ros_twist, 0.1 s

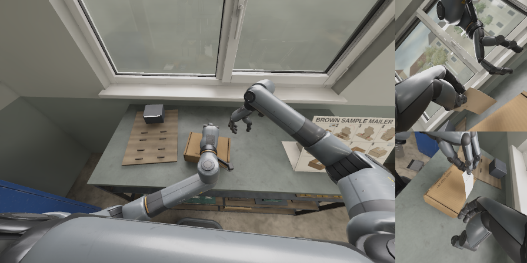R 561 -177 1024, -12 -37 -92, 15 91 -39, 44, tips 17 17 123, 26 77 125, 6 77 125, -15 77 121. L 512 -20 1053, 72 10 -68, -69 8 -72, 0, tips 17 -39 123, 24 -51 125, 6 -52 125, -12 -46 121. Base. Head 5 52. Camera 125 7 1545, 61 5 -79, 9 -100 0

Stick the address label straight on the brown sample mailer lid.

right_twist: {linear: {x: 0.000, y: 0.000, z: 0.000}, angular: {x: 0.00, y: 0.00, z: 0.00}}
right_gripper: {position: 0.043}
right_thumb: {thumb_x: 0.000, thumb_y: 0.000, thumb_z: 0.000}
right_index: {index_x: 0.000, index_y: 0.000, index_z: 0.000}
right_middle: {middle_x: 0.000, middle_y: 0.000, middle_z: 0.000}
right_ring: {ring_x: 0.000, ring_y: 0.000, ring_z: 0.000}
left_twist: {linear: {x: -0.002, y: -0.017, z: -0.006}, angular: {x: 0.00, y: 0.00, z: 0.00}}
left_gripper: {position: 0.000}
left_thumb: {thumb_x: 0.000, thumb_y: 0.000, thumb_z: 0.000}
left_index: {index_x: 0.000, index_y: 0.000, index_z: 0.000}
left_middle: {middle_x: 0.000, middle_y: 0.000, middle_z: 0.000}
left_ring: {ring_x: 0.000, ring_y: 0.000, ring_z: 0.000}
cmd_vel: {linear: {x: 0.000, y: 0.000}, angular: {z: 0.00}}
head: {pan: 0.00, tilt: 0.00}
